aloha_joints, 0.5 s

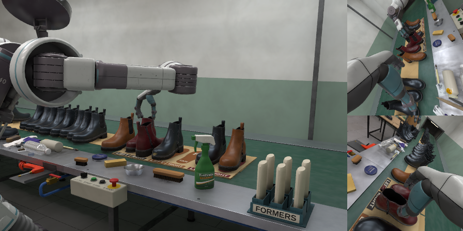R joints 115 28 -87 88 110 -67 -46, 722 55 974, 1 -7 -100, -20 98 -7, 72, tips 21 11 153, 30 104 155, 6 104 154. L joints 101 120 -66 126 118 -55 -50, 428 555 1108, 21 17 -96, -67 74 -1, 119, tips 21 14 152, 30 -130 154, 6 -130 154. Torso joints 423. Base. Camera -403 -1236 1253, 71 68 -16, 69 -72 1
[1.767, 2.093, -1.147, 2.196, 2.063, -0.961, -0.868, 1.00, 0.021, 0.014, 0.152, 0.030, -0.130, 0.154, 0.006, -0.130, 0.154, 2.000, 0.486, -1.516, 1.537, 1.917, -1.177, -0.801, 0.61, 0.021, 0.011, 0.153, 0.030, 0.104, 0.155, 0.006, 0.104, 0.154, 0.423, 0.000, 0.000, 0.000]

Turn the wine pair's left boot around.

[1.768, 2.094, -1.147, 2.197, 2.063, -0.961, -0.869, 1.00, 0.021, 0.013, 0.152, 0.030, -0.130, 0.154, 0.006, -0.130, 0.154, 1.917, 0.482, -1.556, 1.514, 1.874, -1.105, -0.863, 0.31, 0.021, 0.030, 0.153, 0.030, 0.087, 0.155, 0.006, 0.085, 0.154, 0.423, 0.000, 0.000, 0.000]
